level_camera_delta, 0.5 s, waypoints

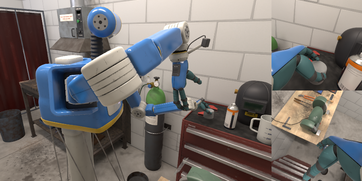R 207 219 582, 62 73 29, -54 66 -52, 96, tips 15 -12 123, 21 106 124, 4 106 125. L 503 511 1055, 83 55 -6, -15 13 -98, 52, tips 16 -13 124, 21 -75 125, 4 -84 125. Base. Camera 613, 0 33 94, 100 0 0

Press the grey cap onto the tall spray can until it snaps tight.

R500500500 L524392487500503500485t500487498i500508499m500505499 B500500500
